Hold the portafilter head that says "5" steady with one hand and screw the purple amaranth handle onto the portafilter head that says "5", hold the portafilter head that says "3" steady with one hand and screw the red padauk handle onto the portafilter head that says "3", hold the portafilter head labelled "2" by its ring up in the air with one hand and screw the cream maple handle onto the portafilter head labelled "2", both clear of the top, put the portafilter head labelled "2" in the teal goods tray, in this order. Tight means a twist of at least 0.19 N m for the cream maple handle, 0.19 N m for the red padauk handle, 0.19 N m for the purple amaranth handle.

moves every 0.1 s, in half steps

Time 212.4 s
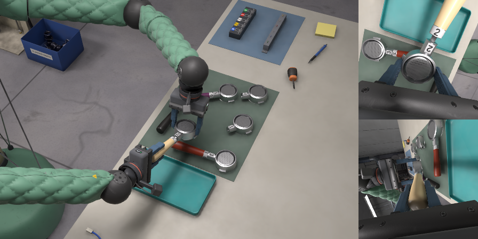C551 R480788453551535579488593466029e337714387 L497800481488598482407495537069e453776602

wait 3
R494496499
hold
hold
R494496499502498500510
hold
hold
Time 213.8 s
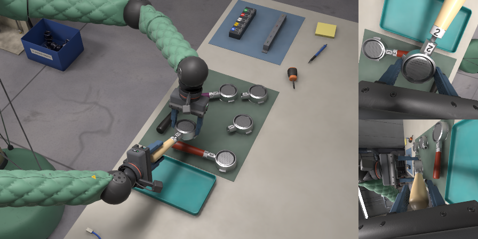C551 R479788453551534579508589456039e336717385 L497800481488598482407496537069e453776602

R496498499446464415500
R496498499441460408500
R498496500441460408500
R498496500441460408500
R496498499439460408500
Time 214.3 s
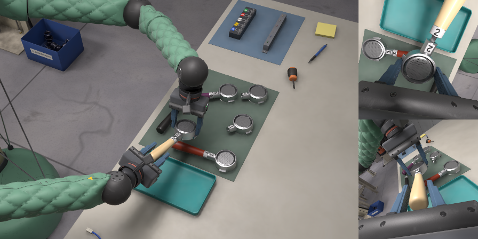C551 R479788453550534579580517442039e332733379 L497800481488598482407496537069e453776603

R496496501441462408500
R496496499441460406500e506570499
R496496499443460409500
R498496502441462408500
R496496499441460408500
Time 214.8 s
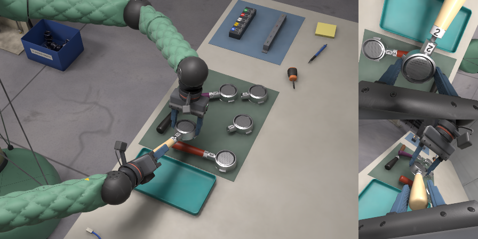C551 R479788453551534579564424492039e329749376 L497800480488598482407496537069e453777602

R496496499441460408500
R498498500441462408500
R496498499441460406500
R496496499443460409500
R496498499441460406500e511566518
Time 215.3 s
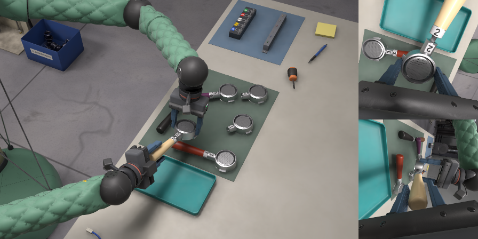C551 R479788453550534579477417551039e328766377 L497800481488598482407496537069e453777602

R498496502441462408500
R498494502441462408500
R496496501439460406500
R496496499441460408500
R498498502441460408500e518554527
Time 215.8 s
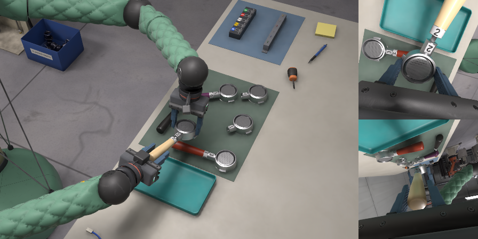C551 R479788453551534579415505553039e328781380 L497800481488598482407496537069e453776602

R498496502443460411500
R498494500441460408500
R496498499443462411500
R496496499444462413500e516540527
R498496500444462413500
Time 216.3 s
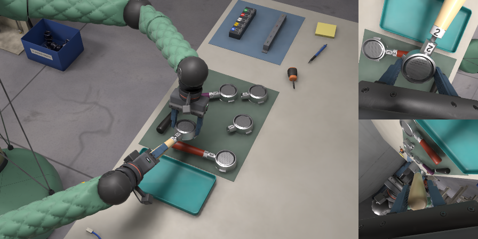C551 R479788453551534579447585497039e329792384 L497800481488598482407496537069e453776602

R498496502449466420500
R498496502459472434479
R496496499473482459500
R496496499489494484500
hold
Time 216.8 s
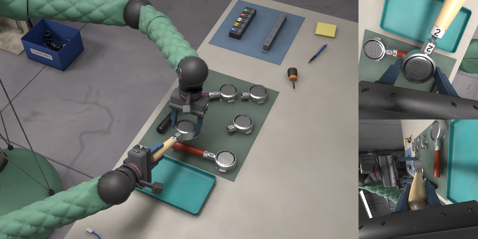C551 R479788453551534579497592462029e329798387 L497800480488598482407496537069e453776602

hold
R498496500511508516500
R498496500527518541500
R496496499542528564500e509476495
R496496499551534578500
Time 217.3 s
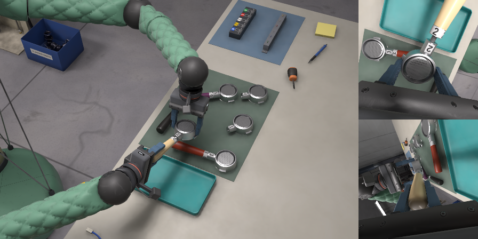C551 R479788453551534579474594476029e329795386 L497800481488598482407495537069e453776602

R496496499556538587500
R496496499556536587500
R496496499557538589500e513464494
R496496499559538592500
R496496499559538592500
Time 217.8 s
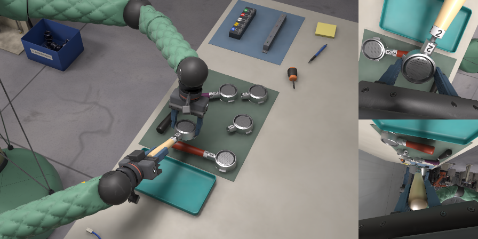C551 R479788453551534579414530542029e328784381 L497800481488598482407495537069e453776602

R496496501559540594500e515458497
R496496501561540594500e515454497
R496496501561538594500
R494496501561538594500
R494496501559538592500e516452501
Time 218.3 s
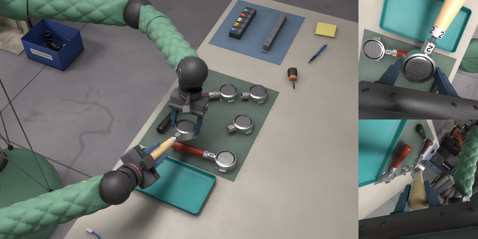C551 R480788453551534579455433558029e328771377 L497800481488598482407495538069e453776602

R496496501561538594500
R496494501561536592500
R496494501559536592500
R496494501559538592500
R496494501561538592500e524450512
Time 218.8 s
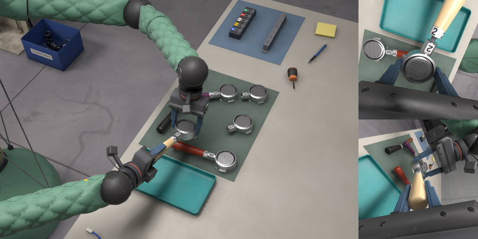C551 R480788453551534579538409515029e329755376 L497800481488598482407495538069e453776603

R496496501561538592500
R496494501559538592500 L498494500500498500500
R496494501561540594500
R496496501559538592500
R496496501559538592500
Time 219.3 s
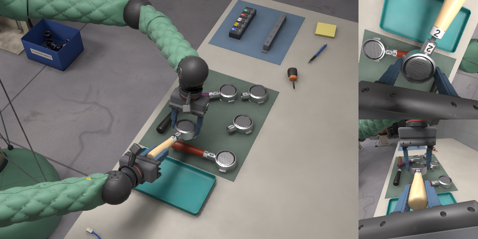C551 R480788453551534579586481452029e331738378 L497800481488598482407495538069e453776603

R496496501559538592500
R496496499559538592500
R496496501559538592500
R496496501559538592500
R496496501554534585500
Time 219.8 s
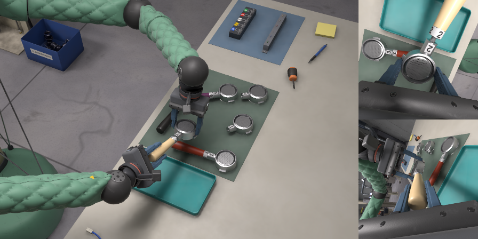C551 R480788453552534579527580447029e335722383 L497800481488598482407495537069e453776602

R496496499545528569500
R496496499533518546500e530484528
R496496499513506520500
R496494499503500505500
hold
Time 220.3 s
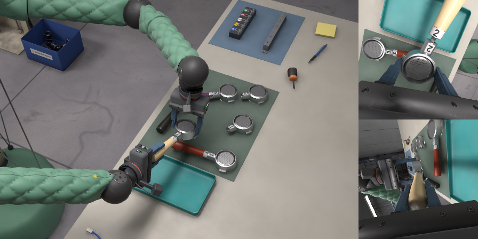C551 R480788453551535579488594467029e337714387 L497800481488598482407495537069e453776602

hold
R496496499500498500510
hold
hold
hold
